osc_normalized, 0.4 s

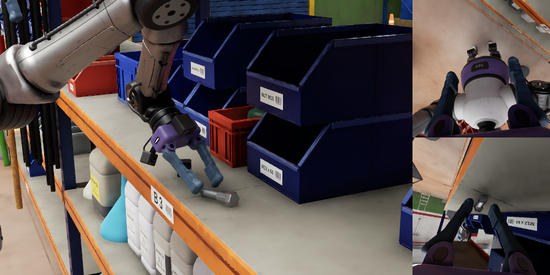R 237 -541 31, -32 -67 -67, 90 -43 0, 32. L 305 -48 315, 0 0 -100, 0 -100 0, 100. Camera -739 -949 405, 89 37 -27, 38 -93 -2

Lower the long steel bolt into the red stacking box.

[-0.004, -0.014, -0.077, 0.000, 0.000, 0.000, 0.36, 0.000, 0.000, 0.000, 0.000, 0.000, 0.000, -1.00]
